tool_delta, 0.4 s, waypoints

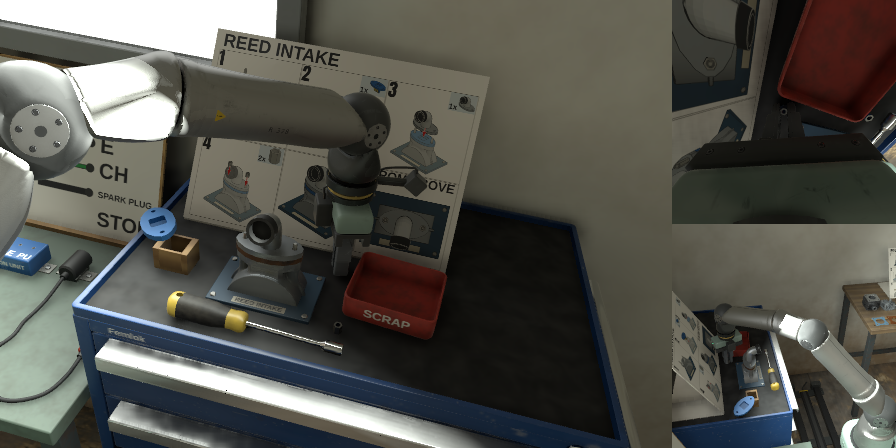R 61 507 634, 0 100 0, 14 0 -99, 9. Camera 522, 6 57 82, 99 -11 0

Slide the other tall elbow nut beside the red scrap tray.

R500500500499500500515
